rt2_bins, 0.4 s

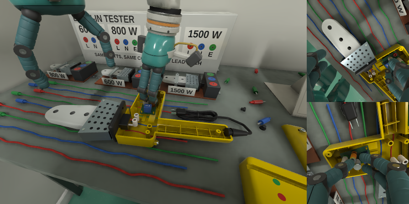R 435 81 61, -1 12 -99, -99 14 3, 10, tips 0 -15 145, 12 11 146, -12 14 147. L 375 216 148, -1 0 -100, 80 -60 0, 110, tips 0 64 146, 12 -63 147, -12 -63 147. Base. Head 14 40. Camera 191 20 247, 75 18 -64, 23 -97 0

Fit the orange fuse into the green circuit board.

0 126 126 122 128 128 128 233 128 128 128 128 128 128 128 128 128 128 128 128 128 128 128 34 128 128 128 128 128 128 128 128 128 128 128 128 128 128
